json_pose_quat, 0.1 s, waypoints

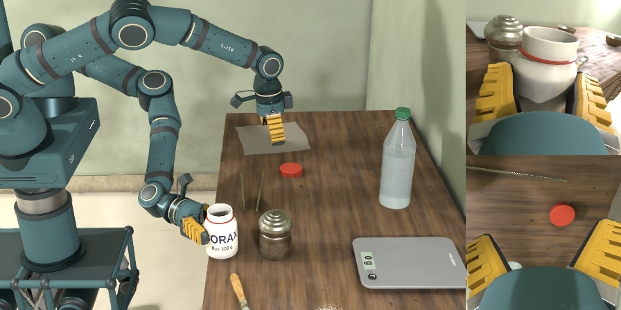R 700 -71 143, 8 2 -100, -20 98 0, 87. L 570 -369 58, 79 -62 0, -62 -79 0, 62. Camera 680 -1493 824, -5 89 -46, 100 4 -4
{"right": {"position": [0.700, -0.071, 0.143], "rotation": [0.039, -0.101, 0.994, 0.005], "gripper": 0.087}, "left": {"position": [0.570, -0.369, 0.058], "rotation": [0.230, 0.668, -0.231, 0.669], "gripper": 0.062}}

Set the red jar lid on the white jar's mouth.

{"right": {"position": [0.717, -0.051, 0.115], "rotation": [0.039, -0.090, 0.995, 0.004]}, "left": {"rotation": [0.229, 0.669, -0.233, 0.668], "gripper": 0.052}}
